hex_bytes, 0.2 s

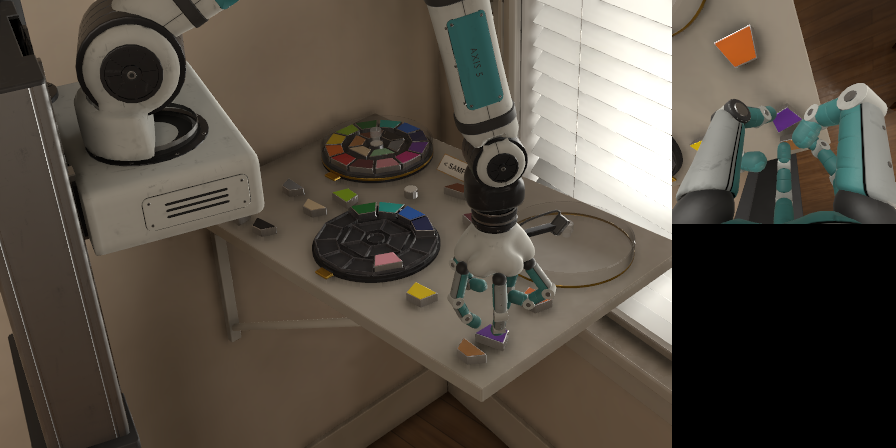R 148 907 1192, 0 100 0, -57 0 -82, 41, tips 0 -29 147, 26 -9 108, 17 24 146, -17 23 147, -25 -9 108. Base. Camera 956, -4 53 85, 100 8 0

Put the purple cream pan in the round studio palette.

83281682C7FD80482BBD7800800800800800800800800800800800800800800800800800800
